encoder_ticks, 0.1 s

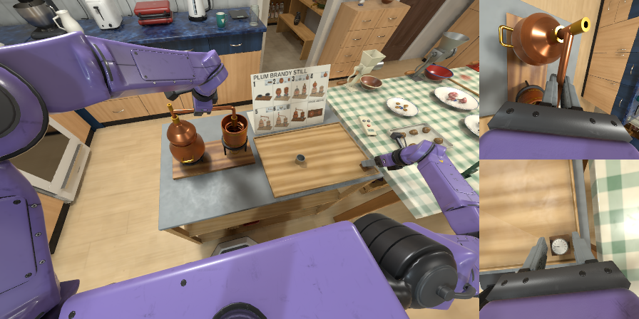R joints 134 117 42 76 69 70 -57, 356 -704 808, 41 1 -91, 3 -100 0, 50. L joints 137 -6 42 79 99 75 133, 593 24 1062, 44 27 -86, 90 -5 44, 13. Torso joints 747. Base. Camera 118 -16 1449, 52 -12 -84, -23 -97 0
3576,3377,2529,2918,2828,2847,1396,50,3608,1975,2527,2951,3173,2902,3560,13,747,0,0,2048

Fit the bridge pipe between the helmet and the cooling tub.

3576,3376,2528,2918,2829,2847,1396,50,3606,1975,2527,2952,3172,2900,3563,0,747,0,0,2048
